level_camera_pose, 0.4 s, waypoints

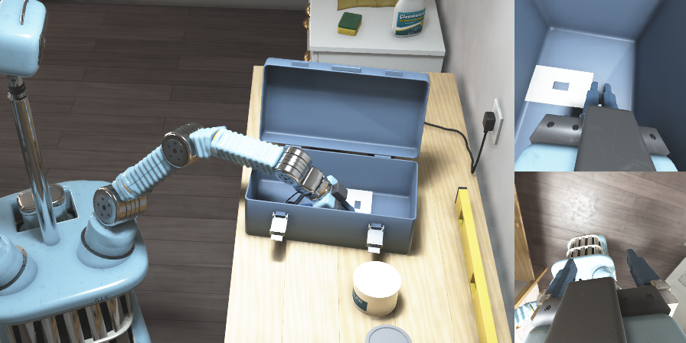R -627 1370 1174, 0 100 0, -93 0 -36, 94. L 246 1416 1408, 69 72 -8, -18 6 -98, 11. Camera 1440, 0 67 75, 100 -1 0
R343842544500600500407500464094 L562854602569572492482506402011

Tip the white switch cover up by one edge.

L562846603574567501483519403012
